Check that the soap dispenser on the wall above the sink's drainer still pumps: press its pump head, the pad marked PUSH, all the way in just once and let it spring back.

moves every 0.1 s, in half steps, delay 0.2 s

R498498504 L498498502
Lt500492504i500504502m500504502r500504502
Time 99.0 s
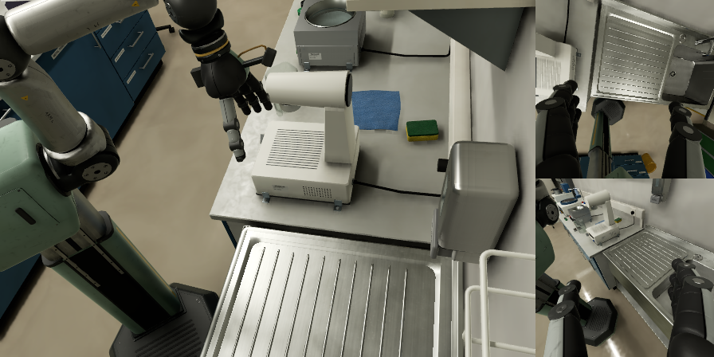C551 R347662277568545558564503423126t500425645i523574647m500574647r477574647e238658274 L465636388516596478485480403126t500576645i523426647m500426647r477426647e379577390

L499500504t500462511i500519507m500519507r500519507
R500500502 L499500504t500429507i500542510m500542510r500542510
Lt500404490i500554508m500554508r500554508
Lt500412476i500549503m500549503r500549503
hold
Lt500473486i500510499m500510499r500510499
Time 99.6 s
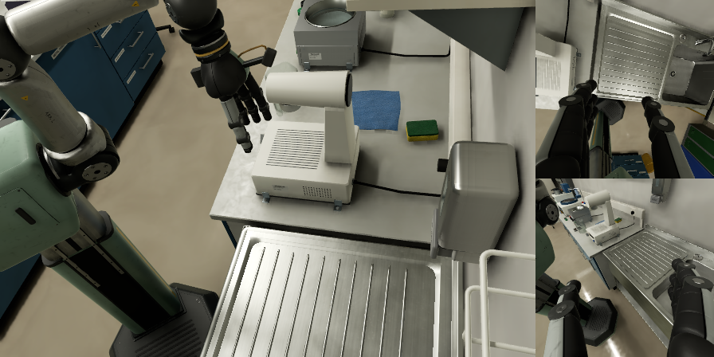C551 R347662277568545558564503423126t500425645i523574647m500574647r477574647e238658274 L465636388516596478485480403045t500522656i523459656m500459656r477459656e379577390

Lt500489494i500504498m500510499r500504498
Lt500497497i500510491m500522490r500510491
Lt500508500i500507474m500523473r500507474
Lt500516500i500500458m500517456r500500458
Lt500518499i500494464m500516458r500494464
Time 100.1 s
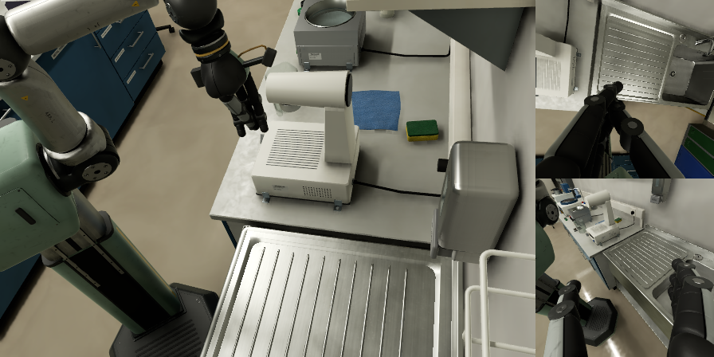C551 R347662277568545558564503423126t500425645i523574647m500574647r477574647e238658274 L465636388516596478485480403000t500482645i523491654m500472657r477491654e379577390

Lt500518502i500491477m500517465r500491477
Lt500508500i500493492m500502487r500493492
Lt500505500m500498497
Lt500499498i500498498m500498497r500498498
L510506499498500498500t500502501
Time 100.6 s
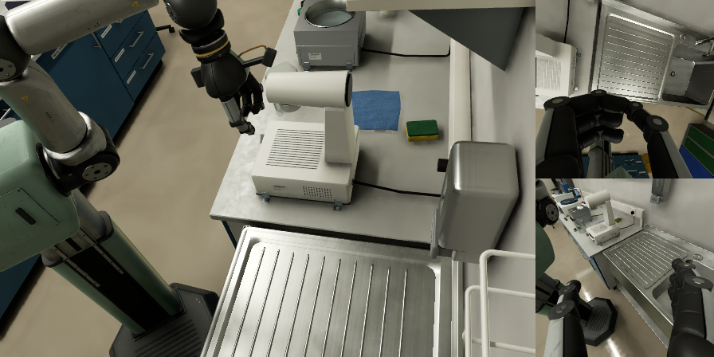C551 R347662277568545558564503423126t500425645i523574647m500574647r477574647e238658274 L465636388516596478485480403000t500499645i523491610m500489612r477491610e379577390

L529518492499498496500t500501501m500501497
L551536482497494492500
L570552473496494485500t500500501
L579558470496494481500t500499501
L581562468497492479500
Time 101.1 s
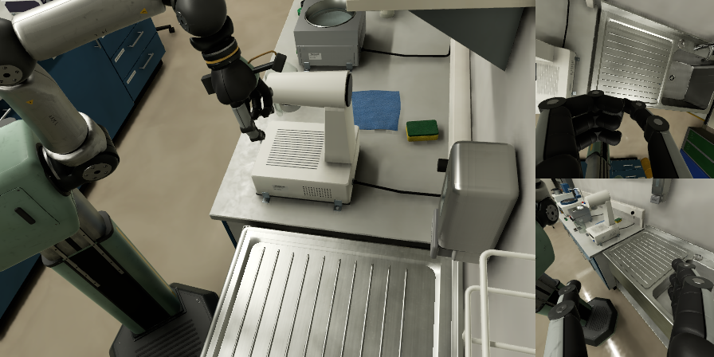C551 R347662277568545558564503423126t500425645i523574647m500574647r477574647e238658274 L472641386520595477487479403000t500501644i523489608m500488609r477489608e383579386

L579564468495492477500
L577562468495492475500e530534452
L575564467497492473500e529538449
L573566469498492471500e529544445
L573570467498492471500e531550446
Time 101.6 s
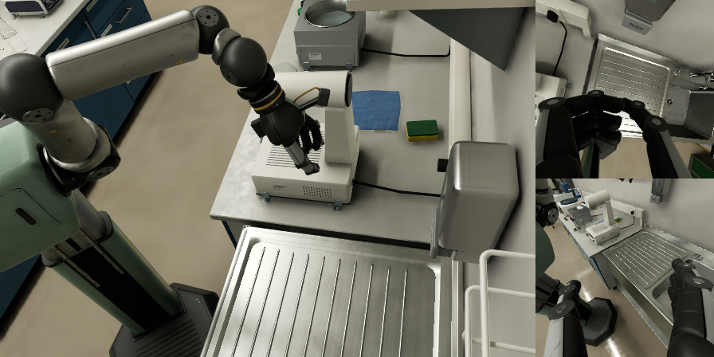C551 R347662277568545558564503423126t500425645i523574647m500574647r477574647e238658274 L494658377539589476489478403000t500500645i523489608m500488609r477489608e394587373

L571572467498492471500e533554448
L571572469498492469500e533560448
L570572471498492469500e535566448
L566572472496494469500e536568454
L560566475496496471500
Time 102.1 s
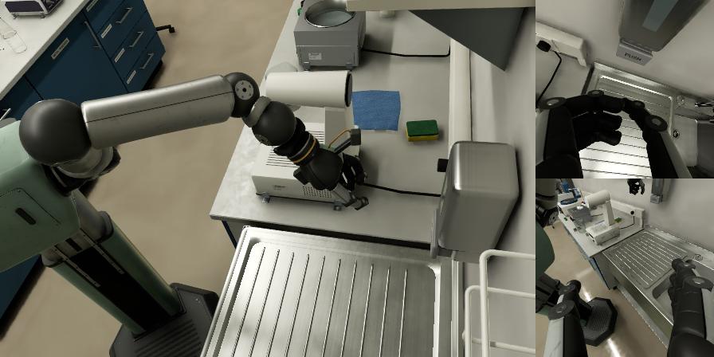C551 R347662277568545558564503423126t500425645i523574647m500574647r477574647e238658274 L515677368562576479491480403000t500500645i523489608m500488609r477489608e403600360

L549554482495498475500
L534540486496498481500
L519522492498498488500
hold
L498498502
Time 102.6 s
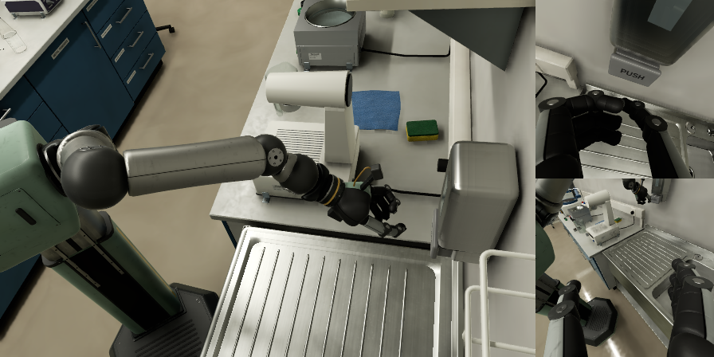C551 R347662277568545558564503423126t500425645i523574647m500574647r477574647e238658274 L530693362578559479490479403000t500500645i523489608m500488609r477489608e411616351

hold
hold
hold
hold
L498498502
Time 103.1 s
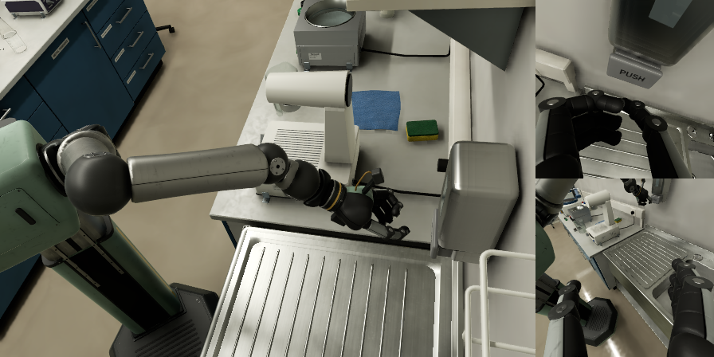C551 R347662277568545558564503423126t500425645i523574647m500574647r477574647e238658274 L531694362579557479490479403000t500500645i523489608m500488609r477489608e412617351

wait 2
L500496502
L512496498
L527494493500502500500
L534494490
L538494491
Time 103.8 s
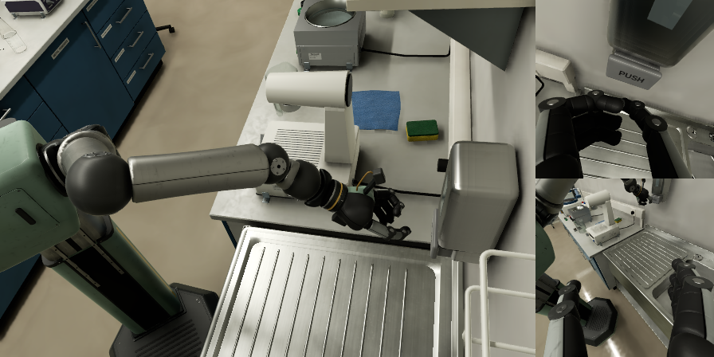C551 R347662277568545558564503423126t500425645i523574647m500574647r477574647e238658274 L532693362579557479490479403000t500500645i523489608m500488609r477489608e412618351

L535496492
L533496492e524510515
L531496492
L535496492
L535496496t500503502
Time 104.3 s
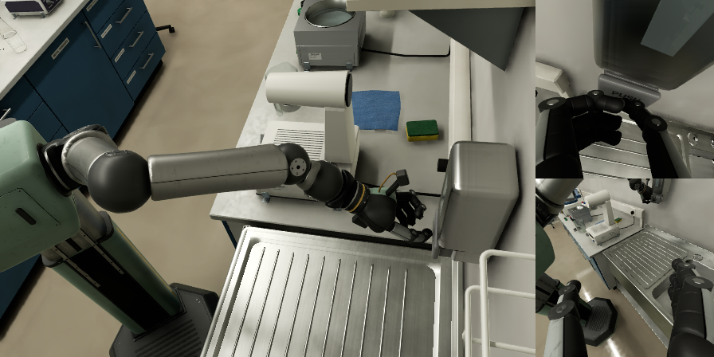C551 R347662277568545558564503423126t500425645i523574647m500574647r477574647e238658274 L542693358579558479489479403000t500499644i523489608m500488609r477489608e419620354

Lt500505503
L503496510t500507504
R507498505 L474496517t500508505
R505498505 L444498525t500509505
R498498504 L422496526t500508505
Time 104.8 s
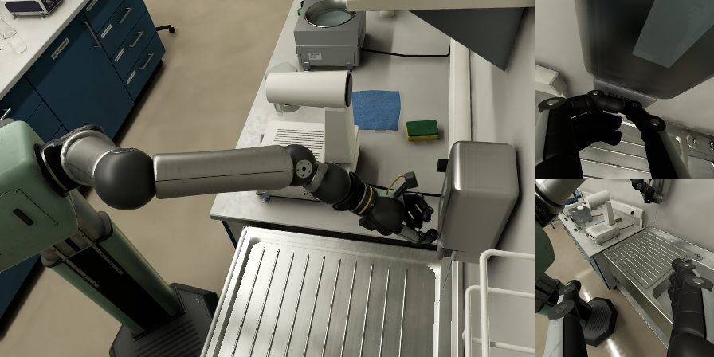C551 R346662277568545558564503423126t500425645i523574647m500574647r477574647e238658274 L544693357579558479490479403000t500495642i523489608m500488609r477489608e420622355

L410490525t500503501e446468481
R492498503 L410482525500500500500t500499499e445464487
L418480524t500497498
R498500502 L429482519
R502500502 L450484516
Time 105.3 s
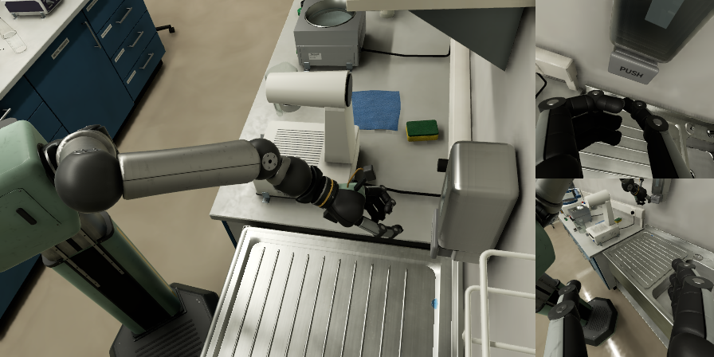C551 R347662277568545558564503423126t500425645i523574647m500574647r477574647e238658274 L525691363579557479489479403000t500502646i523489608m500488609r477489608e407614350

L464488513t500499500
R501498504 L481492510
hold
hold
hold
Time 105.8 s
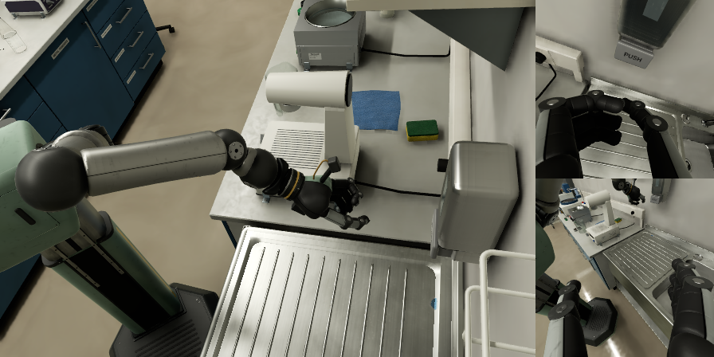C551 R347662277568545558564503423126t500425645i523574647m500574647r477574647e238658274 L512687367579557479489479403000t500500645i523489608m500488609r477489608e398609348

Lt500504501i500499504m500500503r500499504
Lt500522507i500490522m500491521r500490522
Lt500545508i500466538m500467537r500466538
Lt500558503i500450534m500450534r500450534
Lt500555496i500447517m500447517r500447517
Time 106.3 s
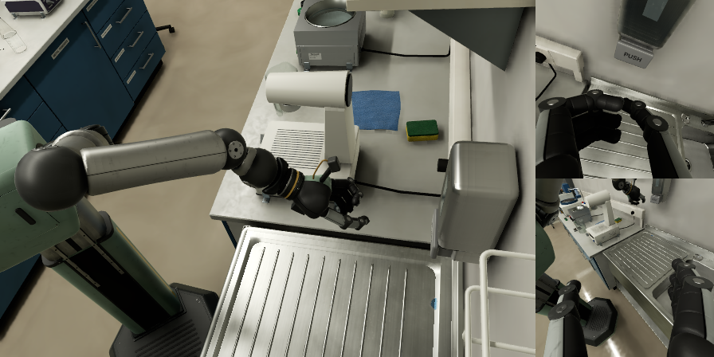C551 R347662277568545558564503423126t500425645i523574647m500574647r477574647e238658274 L512687367579557479489479403000t500504647i523488614m500487614r477488614e398609349

Lm500466503
Lt500525492
Li500494499m500494499r500494499
hold
Lm500499500
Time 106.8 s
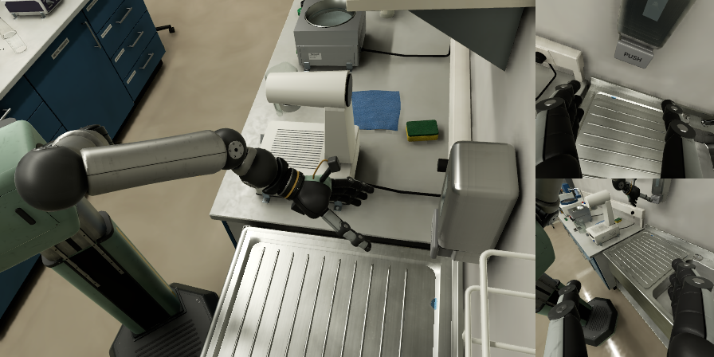C551 R347662277568545558564503423126t500425645i523574647m500574647r477574647e238658274 L512687367579557479489479403123t500568648i523429647m500428647r477429647e398609349

hold
Lt500502500
hold
hold
hold
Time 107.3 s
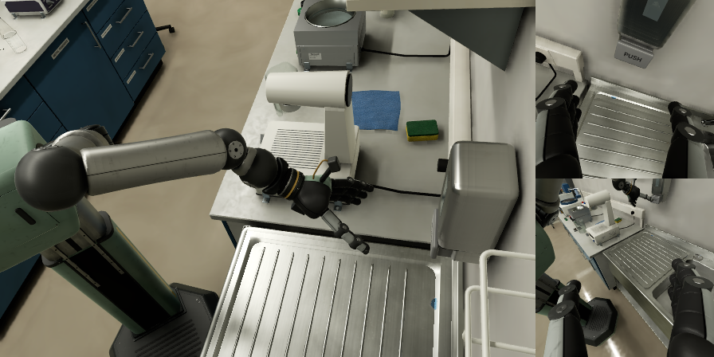C551 R347662277568545558564503423126t500425645i523574647m500574647r477574647e238658274 L512687367579557479489479403126t500575645i523426647m500426647r477426647e398609349

hold
hold
hold
hold
hold
